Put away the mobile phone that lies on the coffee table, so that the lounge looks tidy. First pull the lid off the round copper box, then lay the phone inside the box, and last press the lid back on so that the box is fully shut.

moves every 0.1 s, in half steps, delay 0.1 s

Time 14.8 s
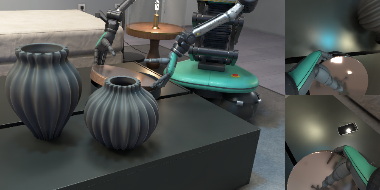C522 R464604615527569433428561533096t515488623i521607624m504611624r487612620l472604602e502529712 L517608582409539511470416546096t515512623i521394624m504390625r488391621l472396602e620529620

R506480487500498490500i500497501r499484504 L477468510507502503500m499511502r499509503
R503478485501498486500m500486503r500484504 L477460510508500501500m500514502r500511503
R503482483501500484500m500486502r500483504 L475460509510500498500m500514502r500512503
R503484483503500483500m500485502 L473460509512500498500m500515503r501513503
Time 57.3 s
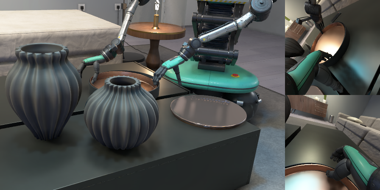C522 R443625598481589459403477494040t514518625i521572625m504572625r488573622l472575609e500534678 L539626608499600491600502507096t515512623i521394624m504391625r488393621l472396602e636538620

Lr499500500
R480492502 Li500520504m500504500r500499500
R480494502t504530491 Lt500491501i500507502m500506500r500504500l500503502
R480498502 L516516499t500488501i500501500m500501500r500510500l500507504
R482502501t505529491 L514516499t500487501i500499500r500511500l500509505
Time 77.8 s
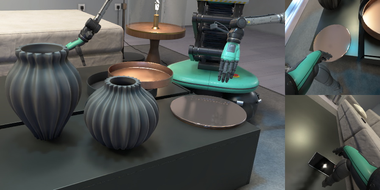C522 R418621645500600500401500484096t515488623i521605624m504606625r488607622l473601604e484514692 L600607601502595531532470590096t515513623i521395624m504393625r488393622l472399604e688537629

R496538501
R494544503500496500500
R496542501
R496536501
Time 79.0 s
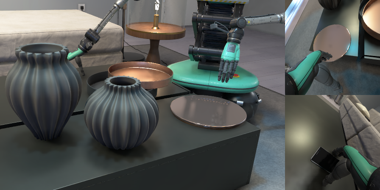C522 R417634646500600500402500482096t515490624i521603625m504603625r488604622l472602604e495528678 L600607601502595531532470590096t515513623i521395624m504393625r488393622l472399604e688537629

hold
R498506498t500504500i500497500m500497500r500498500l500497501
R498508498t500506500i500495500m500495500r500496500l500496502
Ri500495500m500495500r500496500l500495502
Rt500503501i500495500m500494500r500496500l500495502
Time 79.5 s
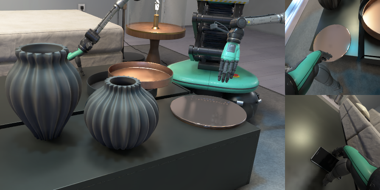C522 R417634646500600500402499482093t515493624i521599625m504602625r488601622l473597606e495528678 L600607601502595531532470590096t515513623i521395624m504393625r488393622l472399604e688537629

Ri500495500m500494501r500496500l500495502
Ri500495500m500494501r500496500l500494501
Rt500496499i500495500m500494500r500496500
Ri500495500r500496500
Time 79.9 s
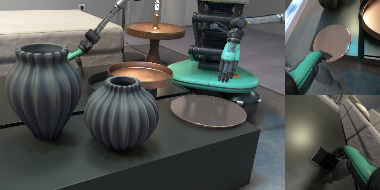C522 R417634646499600500402499482084t515496625i521592625m504597625r488596622l473586610e495528677 L600607601502595531532470590096t515513623i521395624m504393625r488393622l472399604e688537629

Ri500495500m500495500r500496500
R498506500i501500500m500494501r500496500
R498502500i500501500r500495500
Rm500495500r500495500l499507498
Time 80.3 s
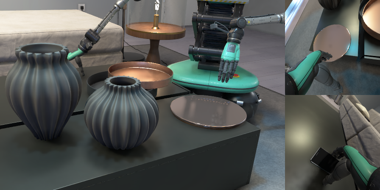C522 R417634646499600500402499482084t515492624i521589625m504593625r488591622l474583611e495528677 L600607601502595531532470590096t515513623i521395624m504393625r488393622l472399604e688537629

Rm500495500r500495500l499508498
Rm500495500r500495500
Rm500495500r500501500
Rm500495500
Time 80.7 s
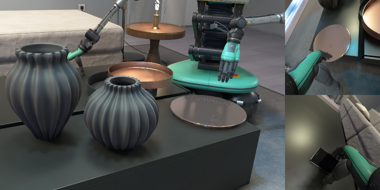C522 R417634646500600500402500482081t515492624i521590625m504587625r488585622l473589609e494528679 L600607601502595531532470590096t515513623i521395624m504393625r488393622l472399604e688537629

Rt500502500i500499500m501500500r499500500
Rt500506501i500497500m500500499r500499500
Rt500511502i500494500m500498499r500499500
Rt500510502i500494500m500497500r500499500
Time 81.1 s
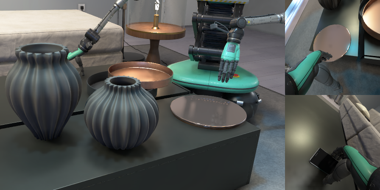C522 R418634646500600500402500482077t515495625i521588625m504584625r487586622l473591609e494528679 L600607601502595531532470590096t515513623i521395624m504393625r488393622l472399604e688537629

Rt500508501i500495500m500497500
Rt500505500i500497500m500497500
Ri500497500m500497500r500499500
Rt500504500
Ri500497500m500497500r500499500
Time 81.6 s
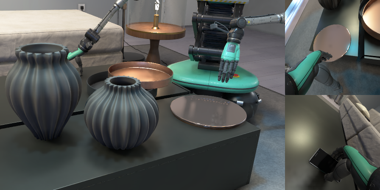C522 R417634646500600500402500482063t515504626i521582625m504581625r488584622l473591609e494528679 L600607601502595531532470590096t515513623i521395624m504393625r488393622l472399604e688537629

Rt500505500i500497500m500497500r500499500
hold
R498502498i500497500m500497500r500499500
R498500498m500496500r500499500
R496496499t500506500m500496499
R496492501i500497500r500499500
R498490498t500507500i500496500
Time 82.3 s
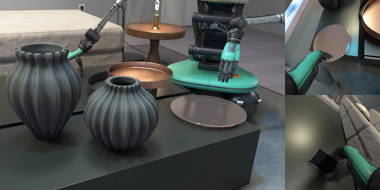C522 R417633646500600500402500482062t515503625i521581625m504580626r488583622l473591609e493527680 L600607601502595531532470590096t515513623i521395624m504393625r488393622l472399604e688537629

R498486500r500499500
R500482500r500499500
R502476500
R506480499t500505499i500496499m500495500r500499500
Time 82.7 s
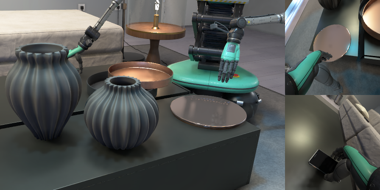C522 R417630646500600500402499482056t515507625i521579625m504578625r488582622l473591609e490523685 L600607601502595531532470590096t515513623i521395624m504393625r488393622l472399604e688537629

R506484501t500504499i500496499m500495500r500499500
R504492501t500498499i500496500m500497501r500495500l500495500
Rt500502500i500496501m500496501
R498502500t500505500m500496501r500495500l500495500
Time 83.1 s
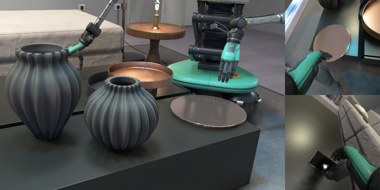C522 R419626646500600500402500482047t515512625i521574625m504573625r488580622l473589609e487519690 L600607601502595531532470590096t515513623i521395624m504393625r488393622l472399604e688537629

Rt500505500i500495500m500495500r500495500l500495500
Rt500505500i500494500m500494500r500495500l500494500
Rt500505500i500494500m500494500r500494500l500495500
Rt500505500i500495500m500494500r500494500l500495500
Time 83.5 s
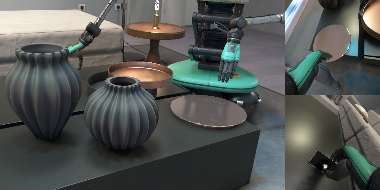C522 R419626646500600500402500482036t515516625i521568625m504567626r488573622l473581609e487518690 L600607601502595531532470590096t515513623i521395624m504393625r488393622l472399604e688537629

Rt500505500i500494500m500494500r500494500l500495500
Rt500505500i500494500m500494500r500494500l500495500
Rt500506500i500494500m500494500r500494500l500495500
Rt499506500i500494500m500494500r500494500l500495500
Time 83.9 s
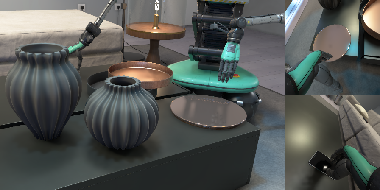C522 R419626646500600500402500482021t516524625i521560626m504558626r488564622l473574609e487518690 L600607601502595531532470590096t515513623i521395624m504393625r488393622l472399604e688537629

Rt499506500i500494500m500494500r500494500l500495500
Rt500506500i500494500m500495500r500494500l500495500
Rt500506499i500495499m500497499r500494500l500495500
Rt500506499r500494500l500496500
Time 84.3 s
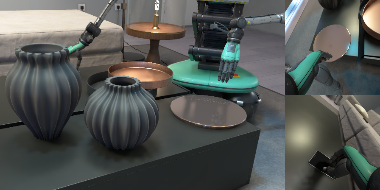C522 R419626646500600500402500482008t515530625i521554626m504552626r488558622l473568609e487518690 L600607601502595531532470590096t515513623i521395624m504393625r488393622l472399604e688537629

Rt500501501i501503501m500501500
Rt499488503i502520504m500512503r501493495l501496499
Rt500472503i502538503m500528505r503484478l505485492
Rt501465499i502541499m502545501r503484458l508474473
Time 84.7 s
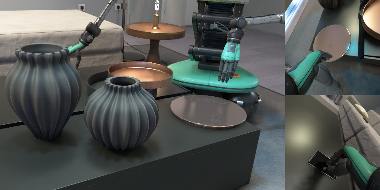C522 R419626646500600500402500482010t515531626i522558627m504554626r488550621l473563609e487518690 L600607601502595531532470590096t515513623i521395624m504393625r488393622l472399604e688537629

Rt501468496i501533495m502541497r501497458l505480461
Rt500479496i500518496r499506472l502492466
Rm501511497r499505488l500501482
Rl500502491
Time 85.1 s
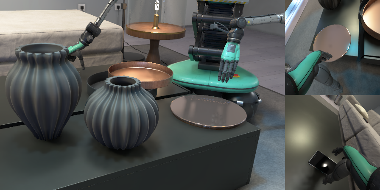C522 R419626646500600500402500482096t515492624i524603625m506603626r490539571l479537569e487518690 L600607601502595531532470590096t515513623i521395624m504393625r488393622l472399604e688537629

Rr500500498l500501496
hold
Rr500500499l500500499
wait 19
R500508498502500500500t500509501i501497500m500496500
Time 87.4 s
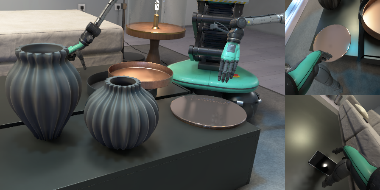C522 R419626646500600500402500482096t515488623i523604625m506607625r490540566l479539560e487518690 L600607601502595531532470590096t515513623i521395624m504393625r488393622l472399604e688537629

R497516496502502502500t500510501i501491500m500490500
R495524495504502501500t500508501i500491500m500488500
R495528495506502501500t500505500m500495500
R495526495m500496500
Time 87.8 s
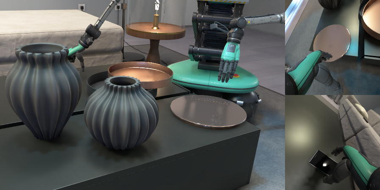C522 R418629645500600502401500483082t515498624i524593626m506596625r490540566l479539560e489521687 L600607601502595531532470590096t515513623i521395624m504393625r488393622l472399604e688537629

R497524496502502502500t500506501r500500499l500500499
R498522498502502502500t500501500r500500499
R498522500r500500501
R498518498r500500501l501500500
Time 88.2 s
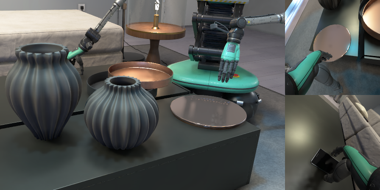C522 R418633645499600504401500484076t515502625i523593626m506593625r490540565l478539559e493526681 L600607601502595531532470590096t515513623i521395624m504393625r488393622l472399604e688537629

R498514500
hold
hold
Rt500504500i500498500m500497500
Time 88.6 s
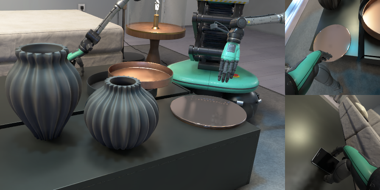C522 R418634645499600504401499484077t515501624i523593626m506593625r490540566l479539559e495528677 L600607601502595531532470590096t515513623i521395624m504393625r488393622l472399604e688537629

Rt500506500i500496500m500495500
Rt500506500i500495500m500495500
Rt500506500i500495500m500495500
Rt500506500i500495500m500495500
Rt500506500i500495500m500495500
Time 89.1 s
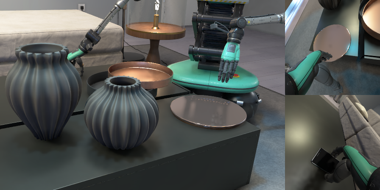C522 R418634645499600504401499484068t515506624i523589625m506588625r490540566l479539559e495528677 L600607601502595531532470590096t515513623i521395624m504393625r488393622l472399604e688537629

Rt500505500i500495500m500501500
Rt500501500i500495500
Ri500499500
Rt500505500i500498500m500497500r500500499
Rt500510500i500496500m500494499r500500497l500500498
Rt501514500i500494500m500493499
Rr500500497l501500497
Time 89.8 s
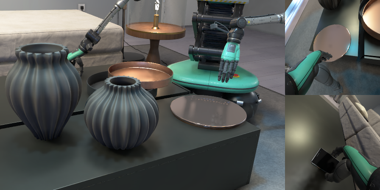C522 R418634645499600504401499484063t515508624i523586625m506586625r490540565l479539559e495528677 L600607601502595531532470590096t515513623i521395624m504393625r488393622l472399604e688537629

Ri500493500r500500497
Rr500500497l501500498
Rr500500497l500500498
hold
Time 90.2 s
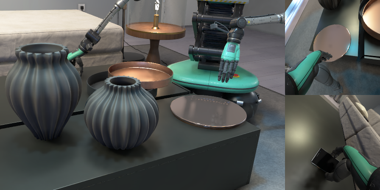C522 R418634645499600504401500484062t515509624i524586625m506585625r490540561l479539555e495528677 L600607601502595531532470590096t515513623i521395624m504393625r488393622l472399604e688537629

Rr500501497l500500498
R496506499
R496504499
R498500498r499501498l500501499
R498496498
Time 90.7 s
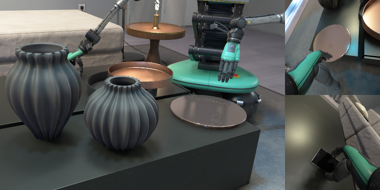C522 R418634645499600504401500484061t515509625i524585625m506585625r490541558l479539553e495528677 L600607601502595531532470590096t515513623i521395624m504393625r488393622l472399604e688537629

R496492499
R496490501i499494500r500501499l500501499
R496488501
R498484498
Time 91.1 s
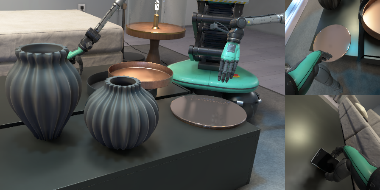C522 R418632645499600504401500484061t515509625i524585625m506585625r490542556l478541551e492526681 L600607601502595531532470590096t515513623i521395624m504393625r488393622l472399604e688537629

R498486498
R498488498
hold
hold
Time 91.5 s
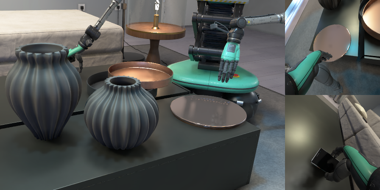C522 R418629645499600504401499484061t515509625i523586625m506585625r490542556l478541551e490523685 L600607601502595531532470590096t515513623i521395624m504393625r488393622l472399604e688537629

hold
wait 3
R498504498
hold
hold
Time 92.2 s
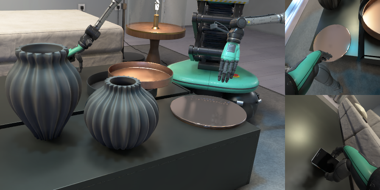C522 R418629645499600504401500484061t515509625i523586625m506585625r490542556l478541551e490523685 L600607601502595531532470590096t515513623i521395624m504393625r488393622l472399604e688537629

hold
R502494500 L506502499502494500500
R506486499 L511504496504488501500
R511472496 L519504492507480503500
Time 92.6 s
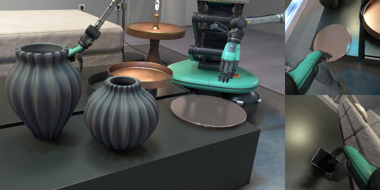C522 R418628645499600504401500484061t515509625i523586625m506585625r490542556l478541551e489522685 L600607601502595532530469590096t515513623i521395624m504393625r488393622l472399604e688537629

R517464493 L526506489511472502500
R526456489 L530506486513466502500
R536454487 L530506484513462504500
R546452483 L526506485513462506500
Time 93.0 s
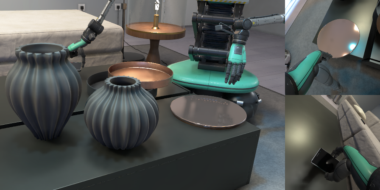C522 R423620643498600504401499484061t515509625i523586625m506585625r490542556l478541551e485515692 L605608598493592538511463592096t515513623i521395624m504393625r488393622l472399604e690537631

R551452480 L523506483513464506500
R557456479 L521506482513464506500
R563462478 L521506480511464506500e509496502
R571470477 L516506479511464506500e508496501
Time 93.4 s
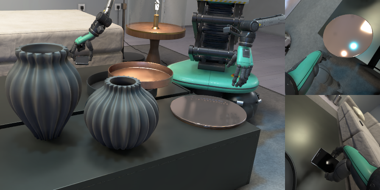C522 R434610640498600504401499484061t515509625i523586625m506585625r490542556l478541551e481504697 L609608595478588543489454588096t515513623i521395624m504393625r488393622l472399604e692537633

R578478473 L512506479512464508500
R582486473 L510506478510464508500
R584488470 L510504476510466508500
R586492470e499500492 L507504474510466508500
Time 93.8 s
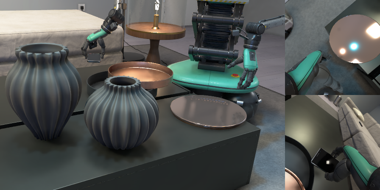C522 R450606634498600504401499484061t515509625i523586625m506585625r490542556l478541551e479500698 L611609590462583542470446579096t515513623i521395624m504393625r488393622l472399604e693537634

R588494469e502510489 L507506472508466511500
R586498470 L504506469508464511500
R586502472 L504504465508464511500
R586504472 L501504463508464513500
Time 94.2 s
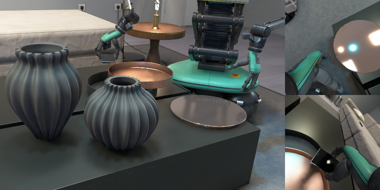C522 R468604628499600504401499484061t515509625i523586625m506585625r490542556l478541551e481504697 L612609584447577536456439565096t515513623i521395624m504393625r488393622l472399604e692538635

R584506472t499513499m500494500r500501500 L503504463506464513500
R580510473 L503504459506464513500
R578514473 L502504457505464513500
R576520474 L501502453505462513500
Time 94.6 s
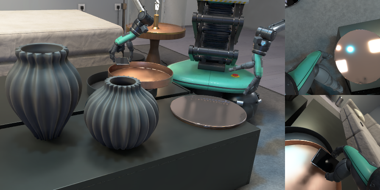C522 R485605623499600505401500484061t514509625i523586625m506586626r490543556l478541551e485514694 L612609575432569524447431549096t515513623i521395624m504393625r488393622l472399604e689540636

R573522476 L501502453505462513500e489504496
R563528480t502512499 L503502451505464513500
R554532482e524534477 L505502448503464514500
R542538486 L505502448501466514500
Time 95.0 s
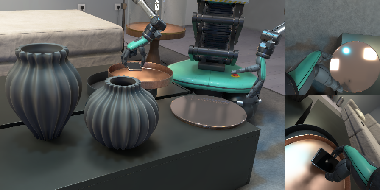C522 R499610618499600505401500484061t515509624i523586625m506586626r490543556l478541551e491524690 L612609565422562507443424532096t515513623i521395624m504393625r488393622l472399604e686541635

R532540488 L505502450500468512500
R523538494 L504500455500472512500
R515530495 L505500460500474510500
R506522499 L504502469501478508500
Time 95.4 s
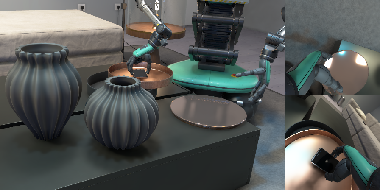C522 R506618616499600505401500484061t515509624i523586625m506585626r490543556l478541551e497531686 L612609554417554489445419519096t515513623i521395624m504393625r488393622l472399604e682543635

R502518500 L505502473499482506500
R500514500 L503502481499488504500
R500508500 L504502487498492502500
R500508500 L501502492
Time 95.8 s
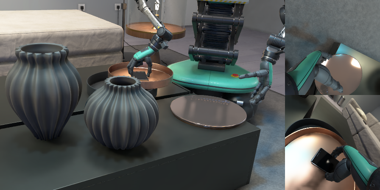C522 R506620615499600504401499484061t515509624i523586625m506585626r490543556l478541551e499533685 L613609548416551480446417513096t515513623i521395624m504393625r488393622l472399604e680544634

L499502496
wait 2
Rt500506500i500497500m500497500
R500506502t501500500i500499500m500499500
Rt500499500i500501500m500501500
R500504502t500499500i500502500m500502500
R500502502t500498500i500503500m500503500
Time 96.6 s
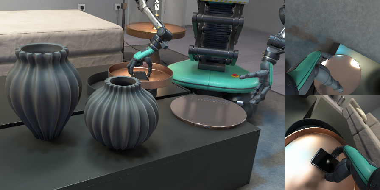C522 R506620615499600504401500484065t515507624i523587625m506587625r490543556l478541551e499533685 L613609548417551479446417513096t515513623i521395624m504393625r488393622l472399604e679544634

R498498502t500497500i500503500m500503500
R498490500t500491500i500509500m500509500r500499502l500499501
R500484500t500487500i500513500m500513500r500498506l501498505
R500488500t500486499i500513499m500514499r500499505
hold
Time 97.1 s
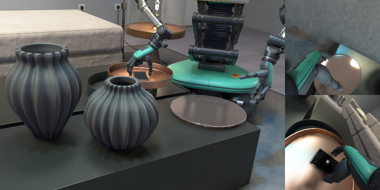C522 R506618616499600504401500484084t515498624i523597625m506596626r490541559l478540553e498532686 L613609548417551479446417513096t515513623i521395624m504393625r488393622l472399604e679544634

R500502500i500502500m500503500r500500502l500500502
Rr500500502
Rr500500502l500500502
Rr500500502
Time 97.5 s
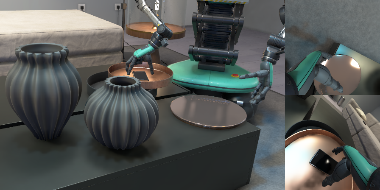C522 R506617616499600504401500484096t515489623i523605625m506604625r490541563l478539557e498532686 L613609548417551479446417513096t515513623i521395624m504393625r488393622l472399604e679544634

Rl500500502
R502502500r500499501
Rr500499501
Rr500499501
Rl501500500
hold
R500496500
R500486500
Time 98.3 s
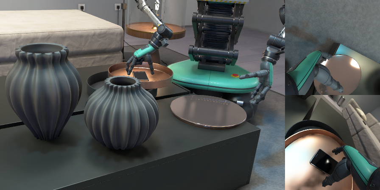C522 R506617616499600504401500484096t515489623i523604625m506604625r490540566l479539559e498532686 L613609548417551479446417513096t515513623i521395624m504393625r488393622l472399604e679544634

R502472498500500498500
R505456493499502496500
R512448477497504492500e482480493
R523448457495508485500
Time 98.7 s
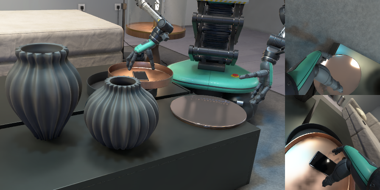C522 R507610615501600504401501485096t515489623i523604625m506604625r490540566l479539559e496530687 L613609548417551479446417513096t515513623i521395624m504393625r488393622l472399604e679544634

R531452437492512477500
R541460425491514471500
R544470419490516469500
R546482416488516470500
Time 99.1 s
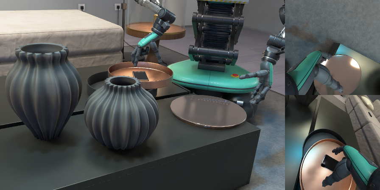C522 R515600601517598497402517493096t515489623i523604625m506604625r490540566l479539559e496530682 L613609548417551479446417513096t515513623i521395624m504393625r488393622l472399604e679544634

R546494416488516470500
R548502416488516470500e533518449
R548510416488516468500
R547518414488516468500
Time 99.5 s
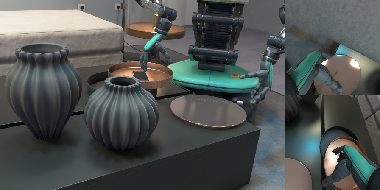C522 R525599583538592487408538502096t515489623i523604625m506604625r490540566l479539559e504535672 L613609548417551479446417513096t515513623i521395624m504393625r488393622l472399604e679544634

R546526416488516470500
R546532416486516470500
R546540420488516470500
R545542425489516472500
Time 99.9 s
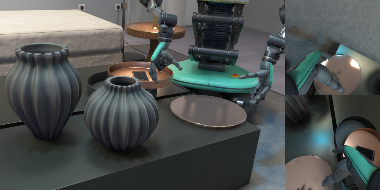C522 R536603565555579475419559508096t515489623i523604625m506604625r490540566l479539559e514538661 L613609548417551479446417513096t515513623i521395624m504393625r488393622l472399604e679544634

R537540436490514477500
R524532455493510485500
R514520475496506491500
R504510491497502496500
